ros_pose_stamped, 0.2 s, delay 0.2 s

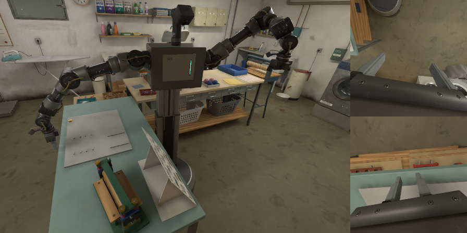R 108 -830 879, 0 1 -100, -96 -29 0, 34. L 426 485 1356, 0 0 -100, 0 100 0, 110. Base. Camera 1158 -360 1668, -81 28 -52, 30 95 5
right_pose: {position: {x: 0.1080, y: -0.8296, z: 0.8788}, orientation: {x: -0.804, y: 0.595, z: 0.002, w: 0.002}}
right_gripper: {position: 0.0342}
left_pose: {position: {x: 0.4257, y: 0.4850, z: 1.3564}, orientation: {x: 0.000, y: 1.000, z: 0.000, w: 0.000}}
left_gripper: {position: 0.1100}
base: {forward: 0.0000, left: 0.0000, turn_left: 0.000}

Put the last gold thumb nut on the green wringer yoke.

right_pose: {position: {x: 0.1087, y: -0.8293, z: 0.8791}, orientation: {x: -0.804, y: 0.595, z: 0.002, w: 0.001}}
left_pose: {position: {x: 0.4268, y: 0.4857, z: 1.3558}, orientation: {x: 0.000, y: 1.000, z: 0.000, w: 0.000}}
base: {forward: -0.0745, left: 0.0000, turn_left: 0.000}
